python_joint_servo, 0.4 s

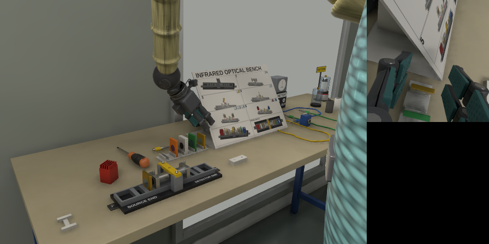R joints 124 4 -27 105 142 33 131, 600 -616 105, -29 -57 -77, -89 46 0, 54. Torso joints 777. Camera 213 299 433, 43 -85 -32, -89 -45 0
arm.servo_j([2.170, 0.075, -0.473, 1.830, 2.485, 0.577, 2.288])
arm.gripper.move(0.054)
torso.move(0.777)

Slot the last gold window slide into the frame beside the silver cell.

arm.servo_j([2.138, 0.076, -0.472, 1.823, 2.484, 0.556, 2.304])
